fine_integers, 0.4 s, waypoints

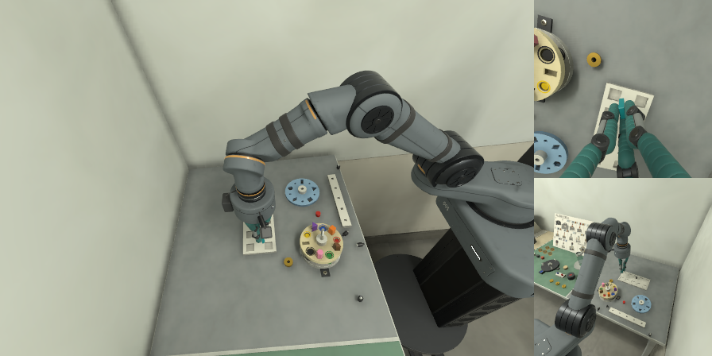R 653 -14 82, 1 0 -100, 52 86 0, 10. Base. Camera 597 338 711, 3 -67 -74, -100 5 -9
65333,-1447,8226,8424,30194,-24,1040,0,0,0

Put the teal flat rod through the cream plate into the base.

60295,-644,9166,1584,31355,-59,695,-3,9,-1
